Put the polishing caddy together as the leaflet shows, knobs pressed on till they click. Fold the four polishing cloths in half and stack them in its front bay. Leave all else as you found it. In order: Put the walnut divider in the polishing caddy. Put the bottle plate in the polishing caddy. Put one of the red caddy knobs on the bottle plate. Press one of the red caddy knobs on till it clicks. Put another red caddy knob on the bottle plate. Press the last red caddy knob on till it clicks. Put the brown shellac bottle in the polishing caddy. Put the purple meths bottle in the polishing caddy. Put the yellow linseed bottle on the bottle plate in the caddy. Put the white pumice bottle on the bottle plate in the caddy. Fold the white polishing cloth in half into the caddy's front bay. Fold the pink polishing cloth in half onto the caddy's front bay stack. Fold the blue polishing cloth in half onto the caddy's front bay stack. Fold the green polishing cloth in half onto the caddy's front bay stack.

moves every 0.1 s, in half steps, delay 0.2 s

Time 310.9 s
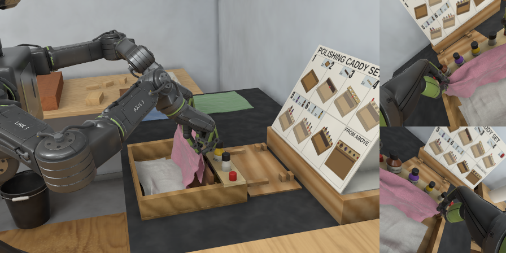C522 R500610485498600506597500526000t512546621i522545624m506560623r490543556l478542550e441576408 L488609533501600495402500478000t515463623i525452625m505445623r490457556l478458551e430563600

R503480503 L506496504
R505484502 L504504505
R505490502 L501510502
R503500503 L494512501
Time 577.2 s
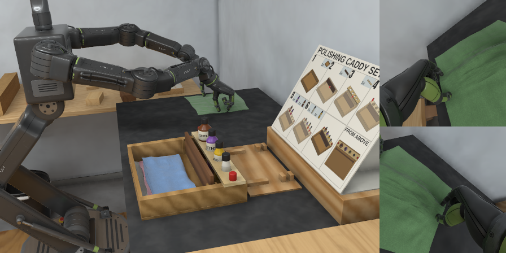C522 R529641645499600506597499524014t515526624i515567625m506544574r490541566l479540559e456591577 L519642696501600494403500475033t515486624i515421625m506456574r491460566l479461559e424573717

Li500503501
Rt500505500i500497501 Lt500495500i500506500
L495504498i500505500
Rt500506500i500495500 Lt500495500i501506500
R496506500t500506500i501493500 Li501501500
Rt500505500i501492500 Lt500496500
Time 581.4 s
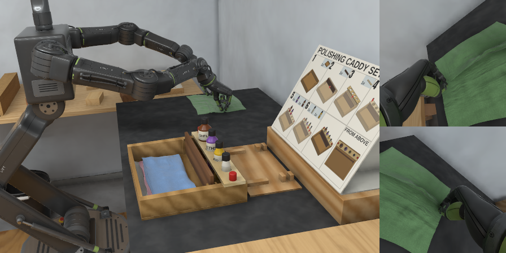C522 R527641645500600506597499524000t516546623i515562625m506545563r490543556l478542551e455592575 L516642695502600494403500475000t516458622i516443625m507455562r490457556l478458551e422572720

L491506499
L491506499
L491504499
L490504498
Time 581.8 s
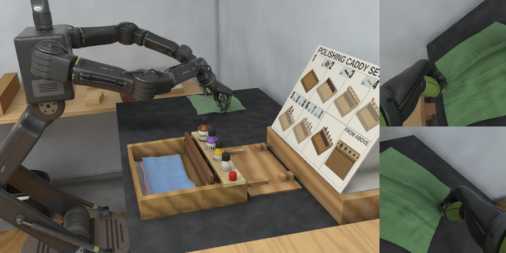C522 R527641645499600506597499524000t516546623i515562625m506545563r490543556l478542551e455592575 L516642695502600494403500475000t516458622i516443624m507455562r490457556l478458551e422572720

L490506498
L491506499
L491504499
L491504499
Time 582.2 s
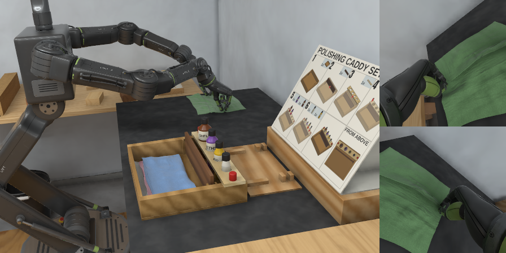C522 R527641645499600506597499524000t516546623i515562625m506545563r490543556l478542551e455592575 L515642695502600494403500475000t516458622i516443624m507455562r490457556l478458551e422571721

L491506499
L490506498
hold
hold
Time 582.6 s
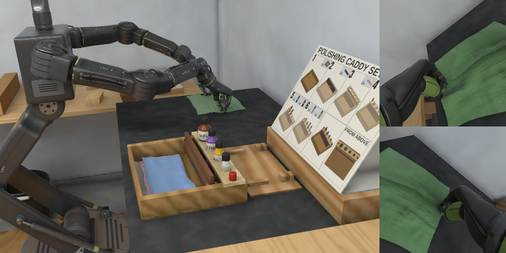C522 R527641645499600506597499524000t516546623i515562625m506545563r490543556l478542551e455592575 L514642695502600494403500475000t516458622i516443624m507455562r490457556l478458551e421571721

L493504499
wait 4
Rt501511496i503486495 Lt500495498i502510496m500500501
Rt501516493i503480493 Lt501489496i503515494
R495504498 L493502499i503514494
R495502498t502516493 L495500498i502513495
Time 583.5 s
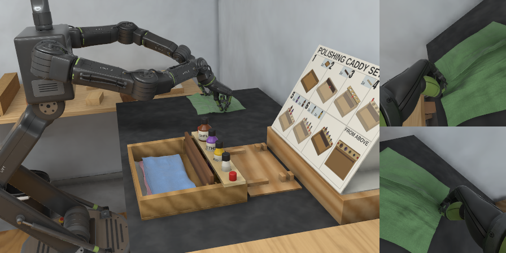C522 R527642645499600506597499524000t516546623i516562625m506545563r490543556l478542551e456592575 L514642695501600494403500475000t516456621i517446623m507455563r490457556l478458551e421571722

hold
Ri504480492 L497500499t501490496
Li502513494
hold
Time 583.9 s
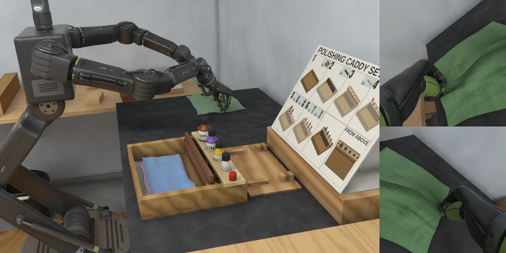C522 R527641645499600506597499524000t516547623i515561625m506545563r490543556l478542551e456592575 L514642695501600494403500475000t516456621i517447623m507455563r490457556l478458551e421571722

hold
hold
R496498500500498500500 L496496500
R496492500499496503500 L496492500500498500500
R496488500i502480492 L498486501m500500499
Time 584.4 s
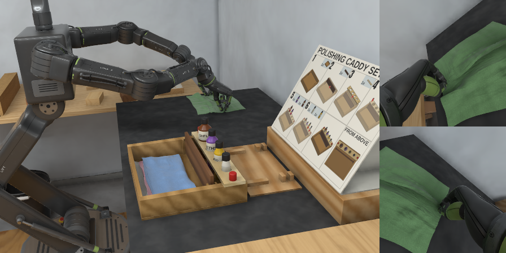C522 R527641645499600506597499525000t517547623i517561626m506545563r490543556l478542551e456592574 L513642695501600494403499475000t515456621i517447623m507455563r490457556l478458551e421571722

R498482501 L500480500
R497480499 L499478498t500503503i499498502m500501511r500503510l501503509
R497486499 L497484497
Lt500501502i500500501
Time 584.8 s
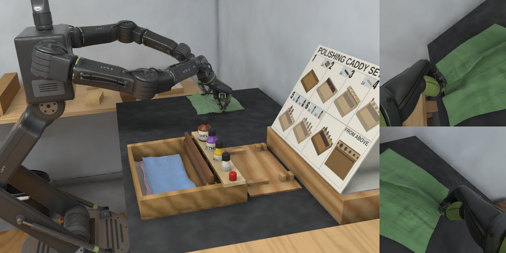C522 R527639645498600505597501526000t516547623i516561625m506545563r490543556l478542551e456591575 L514639695501600494403499474000t515457622i517446624m507456565r490458558l479459553e421569722

Lt500498500i500504500
Lt500501500i500502500
R497494499 L499496498t500517500i499486500
R497490499 L499494498t500518500i499484500
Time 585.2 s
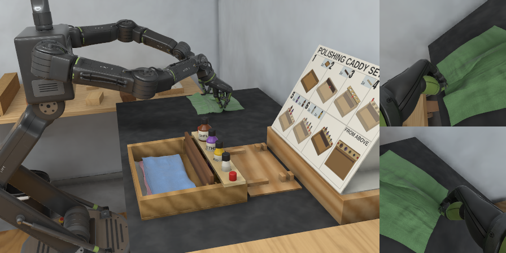C522 R527638645498600505597501526000t516547623i516561625m506545563r490543556l478542551e456591575 L513638695501600494403499474000t515459624i516446626m507456574r490460566l479461560e421569722

R497486499 L499490498
R497484499 L499490498
R497482499 L501490497
R497482499 L501490497
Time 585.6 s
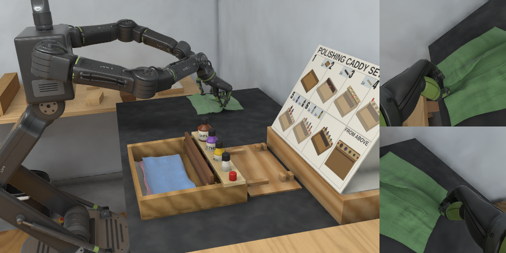C522 R526636645498600505597501526000t516547623i516561625m506545563r490543556l478542551e456590574 L514637695501600494403499474018t515476624i515430626m507456574r490460566l479461560e421568722

R498480501 L501488497
R498480501 L503488497
R498480501 L503488497
R497480499 L501488497
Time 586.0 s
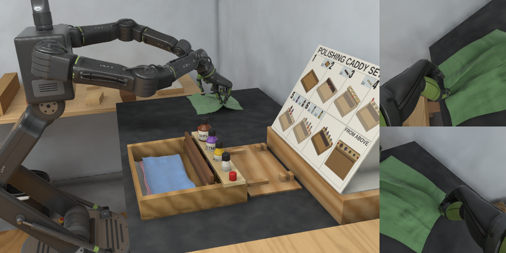C522 R527632645498600505597501526000t516547623i516561625m506545563r490543556l478542551e457588575 L515635694501600494403499474019t515477624i515430626m507456574r490460566l479461560e421568721

R497478499502502499500 L501488497
R497476499 L503488497
R500478500 L504488498500502500500
R498480501 L502488499
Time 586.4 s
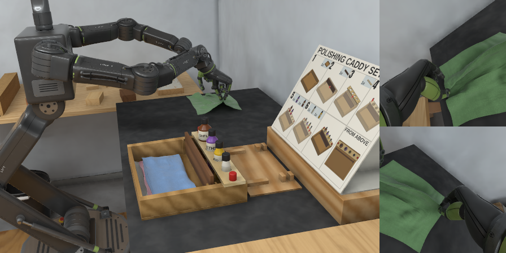C522 R526628645498600506597500525000t516547623i516561625m506545563r490543556l478542551e457587574 L516633694501600494403499474019t515477624i515430626m507456574r490460566l479461560e422567721

R498480501 L502488499
R497480499 L501488497
R497482499 L501490497
R497484499 L499490498
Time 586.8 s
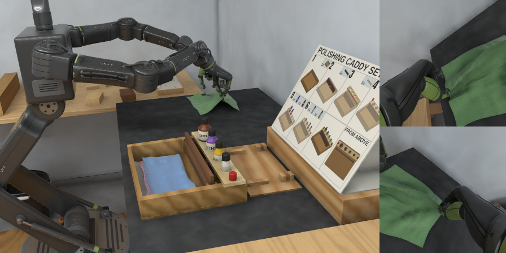C522 R527625646498600506597500525000t516547623i516561625m506545563r490543556l478542551e457585575 L517631694501600494403499475019t515477624i515430626m507456574r490460566l479461560e422566720

R497484499 L499490498501500497500
R498486501 L499492498
R497490499 L500494500
R497494499
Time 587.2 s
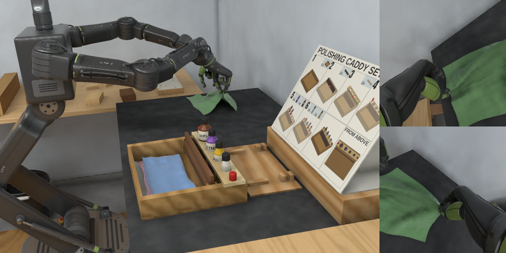C522 R527622646498600506597500525000t516547623i516561625m506545563r490543556l478542551e458584575 L517630694502600494403500475019t515477624i515430626m507456574r490460566l479461560e422566720

hold
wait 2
R498494501
R501490502
R501486502
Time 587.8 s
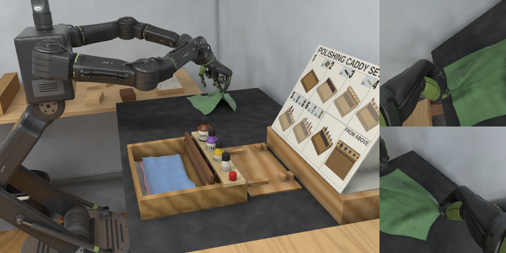C522 R527621646498600506597500525000t516547623i516561625m506545563r490543556l478542551e458583575 L517629694502600494403500475019t515477624i515430626m507456574r490460566l479461560e422566720

R501486502
R502484504
R502482504
R500482504
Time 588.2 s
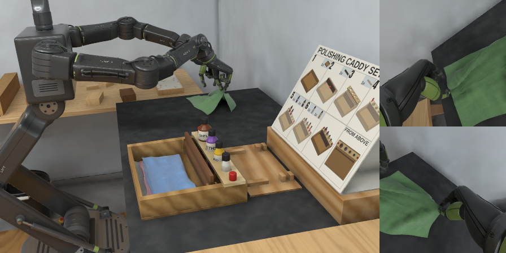C522 R528619647498600506597500525000t516547623i516561625m506545563r490543556l478542551e458582577 L517629694502600494403500475019t515477624i515430626m507456574r490460566l479461560e422566720

R502484504
R502482504
R502482504
R501484502
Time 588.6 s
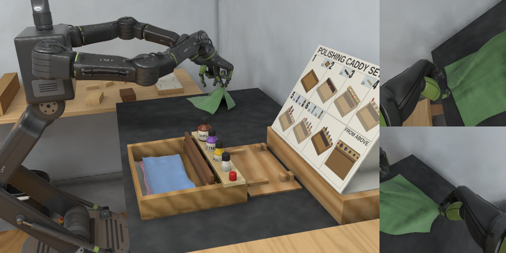C522 R528615648498600506597500525000t516547623i516561625m506545563r490543556l478542551e458580578 L517629694502600494403500475019t515477624i515430626m507456574r490460566l479461560e422566720

R501486502
R501486502
R501488502
hold
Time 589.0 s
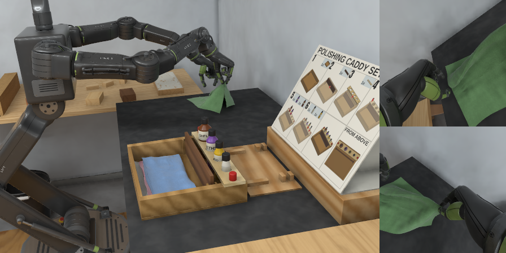C522 R529613649498600506597500525000t516547623i516561625m506545563r490543556l478542551e458578580 L517629694502600494403500475019t515477624i515430626m507456574r490460566l479461560e422566720

hold
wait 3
L498502494499500503500t500502500i500497500
R497500499 L501504491500500504500
R496502500 L501508487500500504500
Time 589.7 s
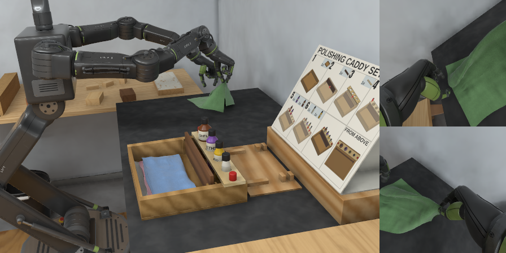C522 R529612649498600506597500525000t516547623i516561625m506545563r490543556l478542551e458577581 L517630694501600494403500475019t515477624i515429626m507456574r490460566l479461560e423566720

R496504500 L500508485500500504500
R496502500 L500512485498500505500
R497502499 L501512487
R496504502 L501516487500500504500
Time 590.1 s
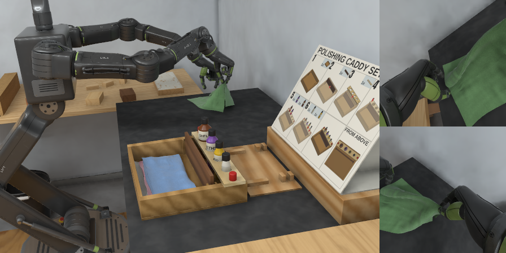C522 R529613649498600506597500525000t516547623i516561625m506545563r490543556l478542551e458578581 L518632691497600493403496475022t515479624i515427626m507456574r490460566l479461560e425567716

R496504502 L501516491500500504500
R496504502 L501516491500500504500
R496504500 L499516494499500503500
R496504500 L498516496
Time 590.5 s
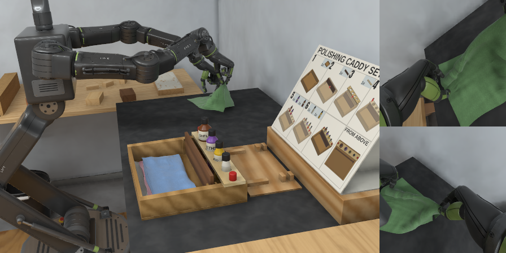C522 R529614650498600506597500525000t516547623i516561625m506545563r490543556l478542551e458579581 L518636689494600493403492475022t515479624i515427626m507456574r490460566l479461560e426570713

R496502500 L497514497
R496502500 L497512499500500500500
R496502500 L497510499
R497500499
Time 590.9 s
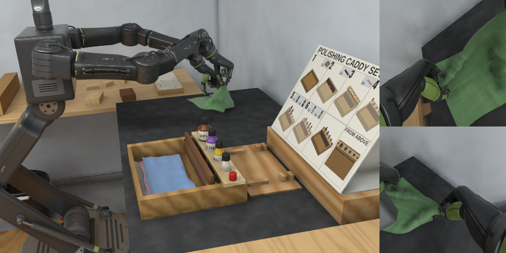C522 R529615650498600506597500525000t516547623i516561625m506545563r490543556l478542551e458579581 L519640688493599492403491475022t515479624i515427626m507456574r490460566l479461560e427572712

hold
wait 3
L497498499
L497500499
L497502499
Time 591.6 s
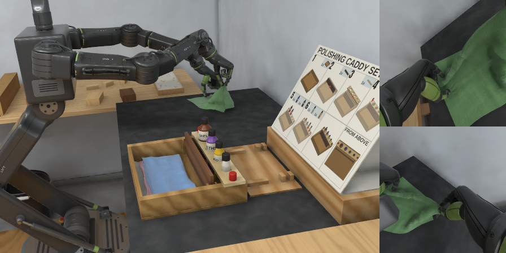C522 R529616650498600506597500525000t516547623i516561625m506545563r490543556l478542551e458579581 L519641688493599492403491475022t515479624i515427626m507456574r490460566l479461560e427573712

hold
L495502498
hold
hold
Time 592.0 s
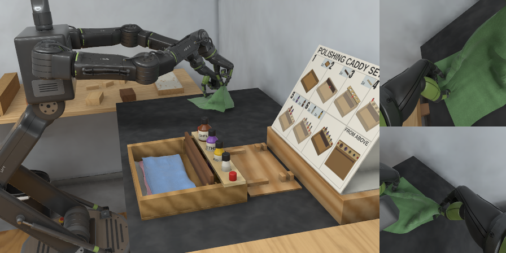C522 R528615650498600506597500525000t516547623i516561625m506545563r490543556l478542551e458579581 L519641688493599492403492475022t515479624i515427626m507456574r490460566l479461560e427573712

L497500499
Li499500499
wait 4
L500500500i500500501
L503500501
L505500502i500500501
